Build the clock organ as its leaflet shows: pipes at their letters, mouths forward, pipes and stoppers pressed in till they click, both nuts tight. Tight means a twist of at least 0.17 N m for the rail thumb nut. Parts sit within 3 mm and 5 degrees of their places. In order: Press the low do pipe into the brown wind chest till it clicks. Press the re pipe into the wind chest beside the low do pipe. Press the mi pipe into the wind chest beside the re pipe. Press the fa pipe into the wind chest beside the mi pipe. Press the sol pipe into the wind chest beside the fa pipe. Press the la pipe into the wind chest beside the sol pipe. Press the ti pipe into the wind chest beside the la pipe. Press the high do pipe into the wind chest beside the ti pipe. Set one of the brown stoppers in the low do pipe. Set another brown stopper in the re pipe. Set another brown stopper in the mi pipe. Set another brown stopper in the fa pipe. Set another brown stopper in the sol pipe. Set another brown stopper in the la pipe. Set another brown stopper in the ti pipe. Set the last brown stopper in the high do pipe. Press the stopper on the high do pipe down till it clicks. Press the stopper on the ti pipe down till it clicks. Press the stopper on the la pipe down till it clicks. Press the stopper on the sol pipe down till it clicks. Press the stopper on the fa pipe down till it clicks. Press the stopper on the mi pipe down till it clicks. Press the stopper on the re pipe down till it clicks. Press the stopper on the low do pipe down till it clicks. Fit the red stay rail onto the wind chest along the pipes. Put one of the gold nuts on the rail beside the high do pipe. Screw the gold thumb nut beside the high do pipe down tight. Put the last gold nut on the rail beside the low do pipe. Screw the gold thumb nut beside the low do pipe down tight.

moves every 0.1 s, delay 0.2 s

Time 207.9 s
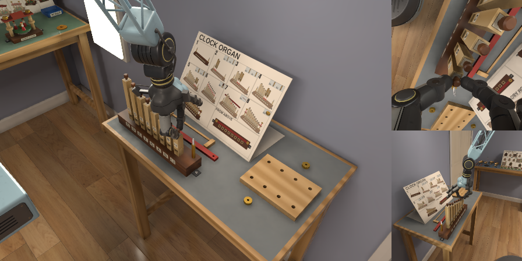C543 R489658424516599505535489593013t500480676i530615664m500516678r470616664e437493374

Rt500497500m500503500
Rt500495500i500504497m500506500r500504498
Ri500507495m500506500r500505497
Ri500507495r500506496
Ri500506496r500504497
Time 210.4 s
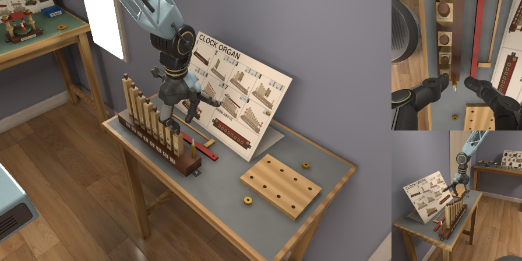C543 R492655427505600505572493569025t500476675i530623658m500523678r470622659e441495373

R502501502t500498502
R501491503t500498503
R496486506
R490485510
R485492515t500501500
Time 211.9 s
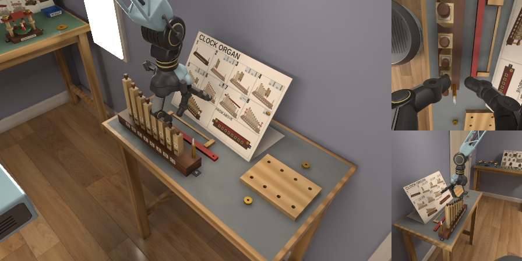C543 R486653434504600504572494570023t500477674i530623658m500523678r470622659e437494377

R491481509t500498501
R486487514t500501500
R486497516t500503499
R491508510
R496514503
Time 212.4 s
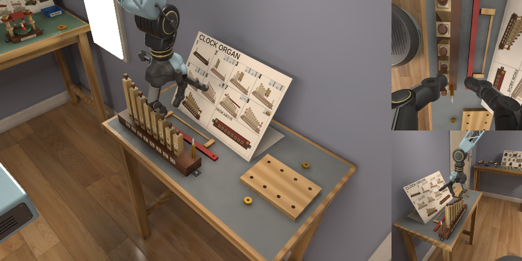C543 R482647440506600505571492570027t500473677i530623658m500523678r470622659e432491377

R500517500
R501517500
R502517501
R502514501t500497502
R502505501t500496503
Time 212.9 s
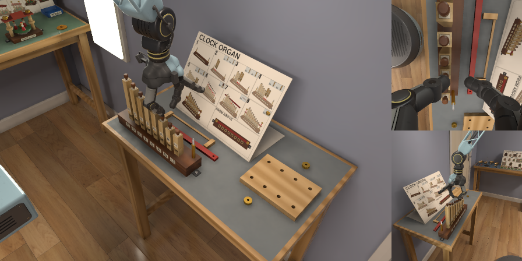C543 R480650440504600504572494570023t500477674i530623658m500523678r470622659e434493379

R502494502
R497485506t500496503
R491480510t500499501
R485486514t500501500
R484497515e494499504
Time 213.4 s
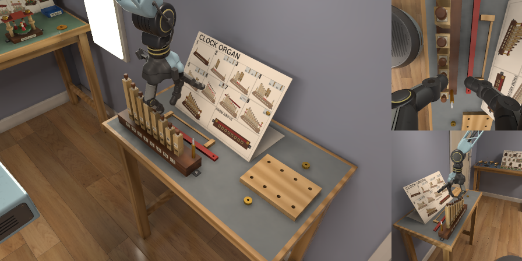C543 R479645443505600505572493569027t500473677i530623658m500523678r470622659e430491378

R490508510t500501499e502503507
R496514504t500501499e507506508
R500516500
R501517500
R501517500
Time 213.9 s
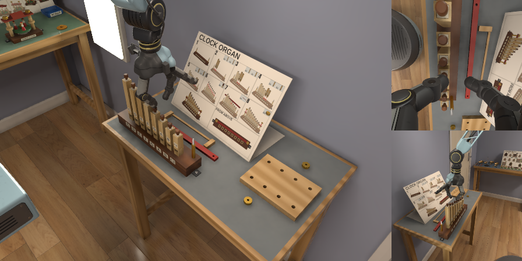C543 R474647447505600505571493570025t500475675i530623658m500523678r470622659e430491380

R502514501t500497503
R503504502
R502493503t500495504
R497484506t500496504
R490478509t500499501
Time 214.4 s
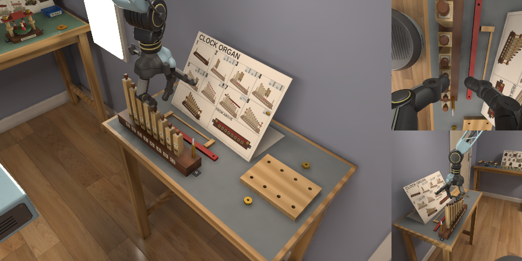C543 R475646447504600504572494570026t500474676i530623658m500523678r470622659e429491380

R485484514t500501500
R484496516t500502499
R489508511
R496514504t500501499
R500517500
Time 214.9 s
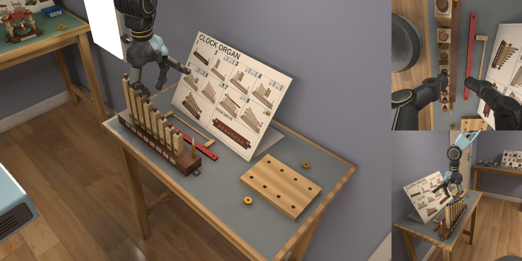C543 R468642453506600505571492570026t500474677i530623658m500523678r470622659e424489381

R501515500
R502514501
R502511501
R503502501
R502492501t500498503
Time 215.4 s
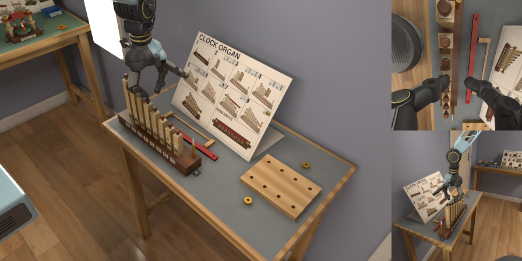C543 R468644453504600504572494570025t500475674i530623658m500523678r470622659e426491383

R502491501
hold
Rt500501500
Rt500501499
R499499501
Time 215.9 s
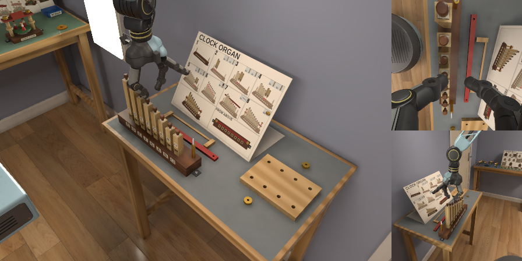C543 R468642453505600506571492570027t500473677i530623658m500523678r470622659e424490381

R495494504
R491489510
R487491514
R486499516
R490509511
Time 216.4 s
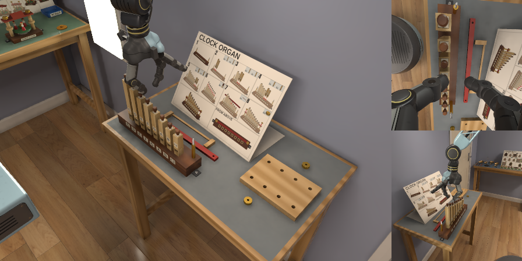C543 R465639457506600506571492569026t500474676i530623658m500523678r470622659e422489381

R496515504
R499517499
R501517499
R501517500t500497502
R502514501t500495503
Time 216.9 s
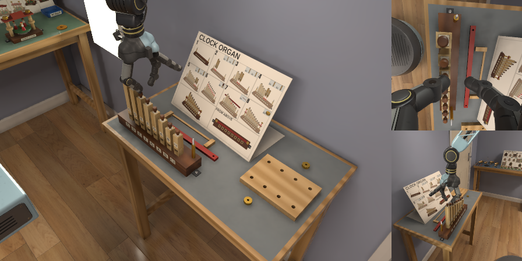C543 R462642459505600505572493570022t500478673i530623658m500523678r470622659e423490385

R503504501t500494504
R502493502t500493505
R497483506t500494504
R490476510t500497502
R485483514t500501499
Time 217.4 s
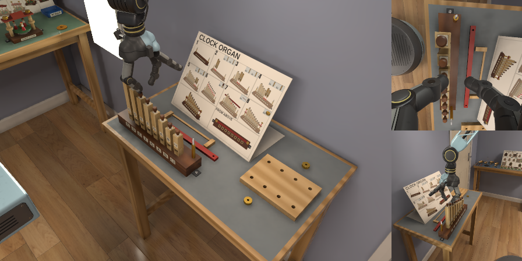C543 R462639460505600505572493570028t500472677i530623658m500523678r470622659e421489384

R485496516t500503499
R491508511
R497514504
R500516499500500500500t500501499
R500518499
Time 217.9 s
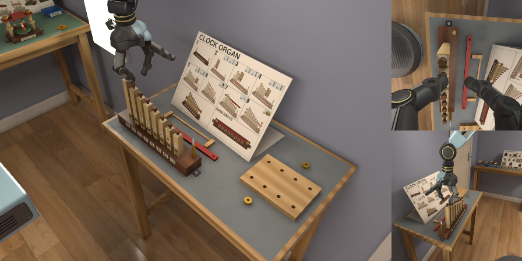C543 R456637466505600505571492570025t500475676i530623658m500523678r470622659e419489386

R501518500t500498501e508506506
R502515501t500496503
R503505502t500495504
R502494503t500494505
R497483506t500494504
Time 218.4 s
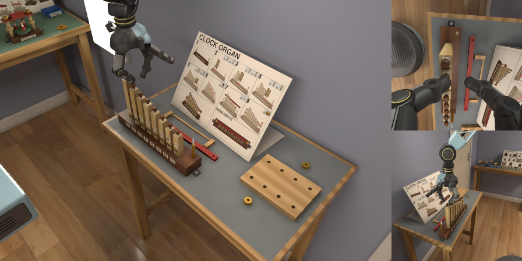C543 R456638465504600504572494570023t500477674i530623658m500523678r470622659e420490386

R491475509t500498502
R486481514t500501499
R485495516
R490509511
R496515504t500501499
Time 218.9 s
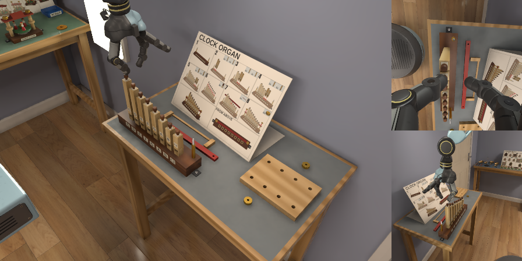C543 R451630471506600505571492570027t500473677i530623658m500523678r470622659e415488385

R500516500
R501518500
R502518501t500498502
R502515501t500497503
R503505502t500495504
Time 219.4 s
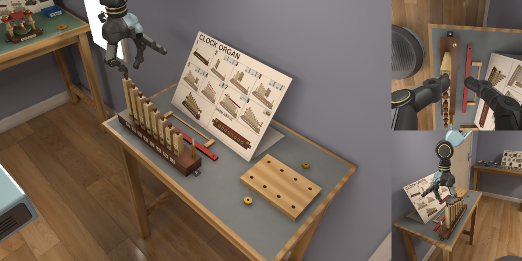C543 R450633472504600504571494570023t500477673i530623658m500523678r470622659e417489388

R503495502t500495505
R502488501t500495504
R500484499t500498502
R500488499t500501499
hold
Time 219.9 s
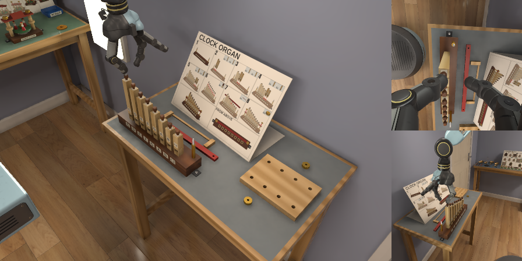C543 R450629472505600505571493570028t500472678i530623658m500523678r470622659e415488385

Rt500502498
Rt500501499
R501499499t500499500m500501500
R507494495500499500500t500498500m500502500
R516491490501497500500
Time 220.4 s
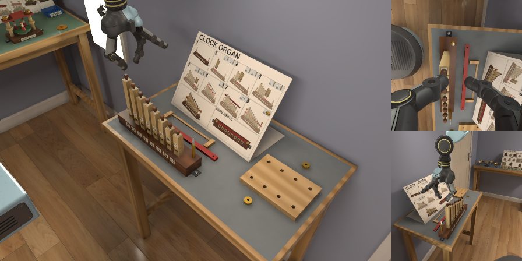C543 R450628472506600505571492570026t500474676i530623658m500523678r470622659e414487385

R527499482502491501500
R535512476503484503500m500501500
R537521475504480504500
R535523477505479504500
R532522479505478503500
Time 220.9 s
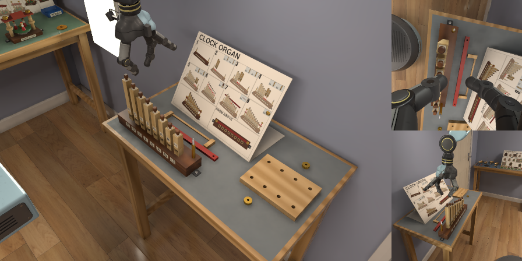C543 R464631463501600510556491582030t500472676i530623658m500525678r470623659e423488378

R531522480504477504500
R531522480504476505500e548520480
R533523478504474506500e553525478
R536525476504471506500e556531477
R538528476503469507500e558538479
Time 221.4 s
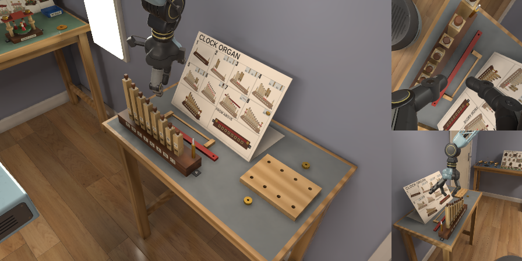C543 R480642452488598515517488598030t500472676i530623658m500525678r470623659e446497369

R539531476502468507500e558545482
R539533477501468508500e554549487
R537535477501469508500
R535538478500470507500
R534541479499473506500
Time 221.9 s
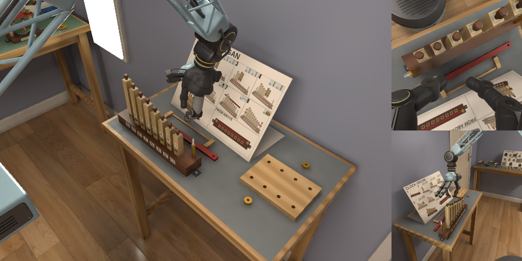C543 R500658440468595505464483592030t500472676i530623658m500526678r470623659e474520360

R531541480498478504500
R528540482498485503500
R523534485499492501500
R518527488
R512517492500499499500
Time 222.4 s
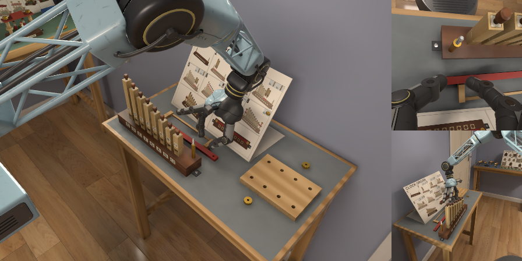C543 R515678429461591491437480575030t500472676i530623658m500526678r470623659e489544362

R505508497
R501502500
hold
hold
R501508499
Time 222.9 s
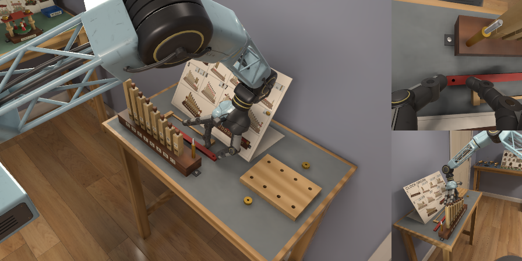C543 R518683427461592491436480574030t500472676i530623658m500526678r470623659e491547362

R502515498
R499516500
R496510504500500499500
R492504508
R490501510
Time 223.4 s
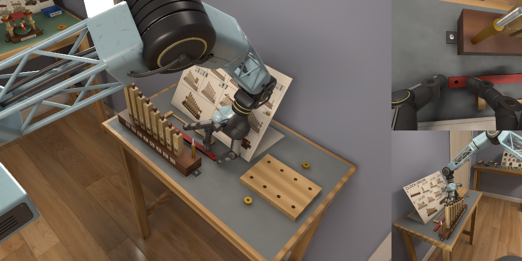C543 R518688428461592491436480574030t500472676i530623658m500526678r470623659e492550363

R485500514
R481500518
R477500523
R476500525
R474500525
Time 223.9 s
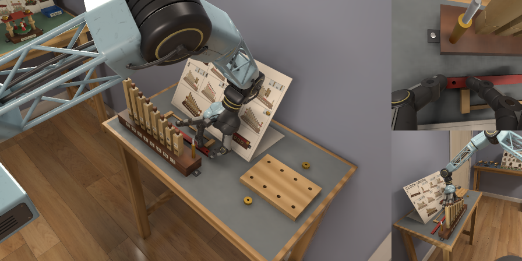C543 R510688436462592491436481574030t500472676i530623658m500526678r470623659e490549368

R474500525
R474500525t500501500e496501514
R475500525
R477501522
R479500520
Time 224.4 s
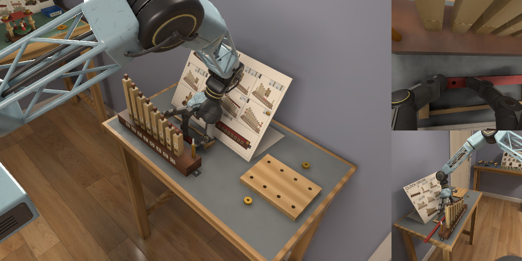C543 R497688449462592491435481574030t500472676i530623658m500526678r470623659e488548377

R484500516
R489498512
R496488505
R500479500
R502482498
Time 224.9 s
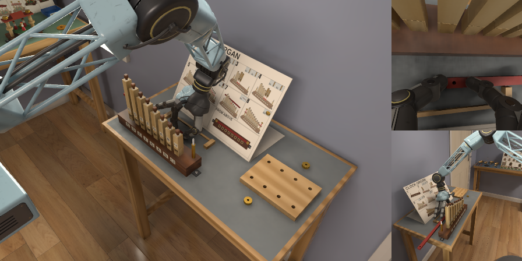C543 R490687456462592491436481574030t500473676i530623658m500525678r470623659e485547382

Rt500499500
hold
hold
R500499499
Rt500491503i500497502m500509503r500498501
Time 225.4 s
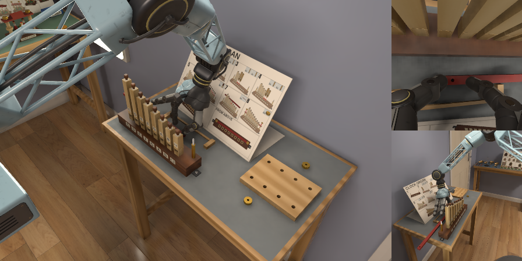C543 R490682456462592491436481574030t500472676i530623658m500525678r470623659e484544380

Rt500470507i500488509m500526505r500487509
Rt500449504i500475516m500549503r500482513
Rt500445497i500479512m500550498r500477513
Ri500488506m500535496r500487507
Rt500477494i500498500m500522495r500494502
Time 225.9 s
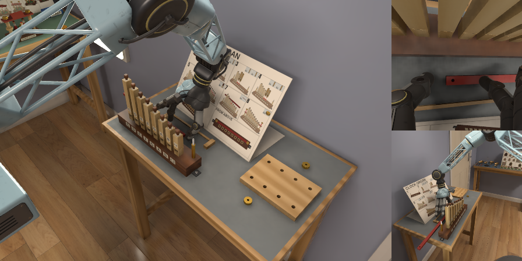C543 R490682456462592491436481574116t500430682i530597677m500569683r470600675e484544380

Rm500511497r500502497
Rr500505496
R499499501t500500499i500499498m500499499r500498498
R495494504t500505499i500496497m500495499r500494499
R491488509t500508499i500492498m500492500r500490500
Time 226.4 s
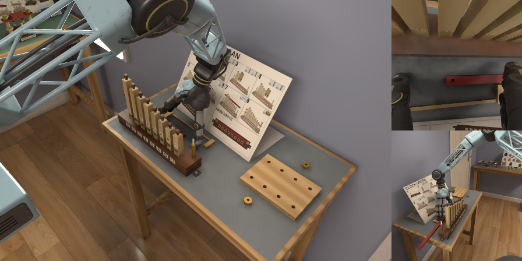C543 R490682456462592491436481574152t500408677i530590680m500590678r470592678e484544380

R487483514t500510499i500492498m500491500r500490500
R485481516t500510500i500492499m500490500r500490500
R483479518t500509500i500491499m500489500r500490500
R481477520500499500500t500507500i500491500m500489500r500490500
R479477523500496500500t500506500i500490500m500489500r500489500
